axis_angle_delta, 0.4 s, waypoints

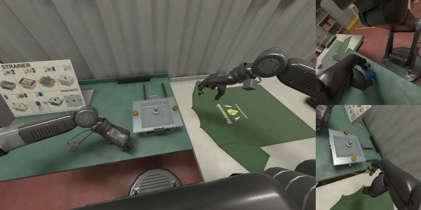R 378 -297 203, 0 0 -100, 73 69 0, 41, tips 15 19 124, 24 75 125, 6 75 125, -10 40 66, -22 40 60. L 264 124 34, 0 0 -100, 49 87 0, 22, tips 14 -28 124, 24 -65 126, 6 -64 125, -10 -40 58, -21 -40 53. Base. Head -9 49. Camera 76 -13 555, 63 -10 -77, -16 -99 0

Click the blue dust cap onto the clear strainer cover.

right position: 0.0 0.0 0.0; thumb: 0.0 0.0 0.0; index: 0.0 0.0 0.0; middle: 0.0 0.0 0.0; ring: 0.0 0.0 0.0; little: 0.0 0.0 0.0
left position: 0.6 -0.9 6.9; gripper: 0.7; thumb: 0.2 -1.5 -0.4; index: -0.1 0.9 -0.2; middle: 0.0 0.6 -0.2; ring: -0.1 -0.2 -0.1; little: 0.0 -0.1 -0.1
base: 0.0 0.0 0.0
